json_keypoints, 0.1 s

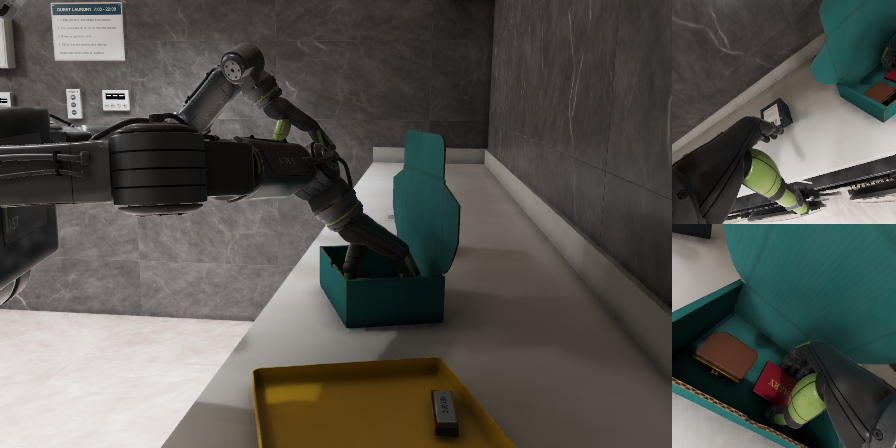R 614 -34 17, 0 -2 -100, 99 11 0, 56, tips 15 9 124, 22 80 125, 4 80 125, -12 79 121, -28 76 109. L 503 300 176, 0 0 -100, -100 0 0, 96, tips 15 12 123, 21 -106 124, 4 -106 125, -13 -107 122, -28 -104 102. Base. Camera 472 -983 319, 8 98 -19, 100 -8 1
{"right": {"points": [613.7, -32.2, 136.5, 576.0, -38.1, 16.6, 651.3, -30.0, 16.4], "thumb": [15.5, 8.9, 124.3], "index": [21.6, 79.6, 125.1], "middle": [4.0, 79.8, 125.2], "ring": [-12.4, 78.9, 121.3], "little": [-27.7, 76.2, 108.9]}, "left": {"points": [503.5, 300.4, 296.5, 445.3, 300.1, 176.5, 561.3, 300.2, 176.4], "thumb": [15.1, 12.0, 123.1], "index": [21.1, -105.7, 124.2], "middle": [4.0, -106.2, 125.3], "ring": [-12.5, -106.9, 121.5], "little": [-28.1, -104.4, 102.2]}, "base": [0.0, 0.0, 0.000]}

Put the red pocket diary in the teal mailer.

{"right": {"points": [614.1, -32.3, 136.0, 569.2, -39.0, 16.2, 658.2, -29.5, 15.8], "thumb": [15.5, 5.9, 124.3], "index": [20.6, 89.6, 125.1], "middle": [4.0, 90.8, 125.2], "ring": [-12.4, 87.9, 121.3], "little": [-27.7, 89.9, 108.9]}, "left": {"points": [503.7, 300.3, 296.4, 445.4, 300.1, 176.5, 561.4, 300.3, 176.3]}, "base": [0.0, 0.1, 0.000]}
